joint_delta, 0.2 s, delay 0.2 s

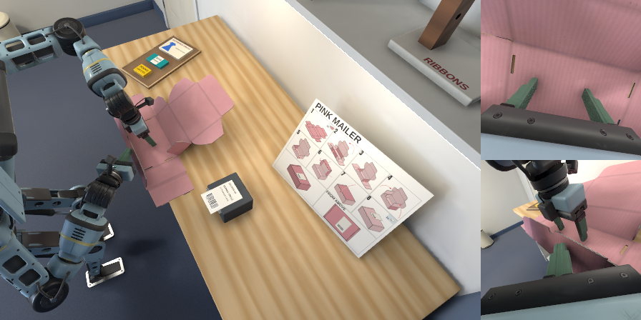R joints 22 22 -22 135 -135 47 -26, 409 -48 819, 56 78 -28, 82 -58 1, 0. L joints 120 16 -106 101 -107 74 -90, 500 29 776, 22 1 -98, 3 -100 0, 84. Torso joints 349. Base. Camera 482 -763 1694, 26 48 -84, 88 -47 0

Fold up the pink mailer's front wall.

R695510451405540716545501 L487488487480493497497501 B500500500
